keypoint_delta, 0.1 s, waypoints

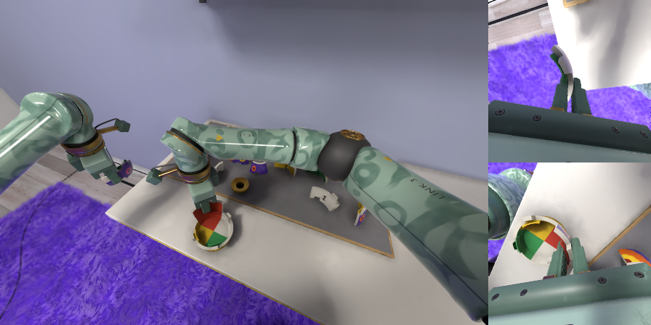R -105 402 247, 0 100 -5, -44 4 90, 10. L -363 365 316, -9 99 11, 66 14 -74, 8. Base. Camera 462, 0 70 72, 100 0 0

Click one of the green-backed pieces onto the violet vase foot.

R500500500510499478489502521 L500500501494499505504501493 B500499501
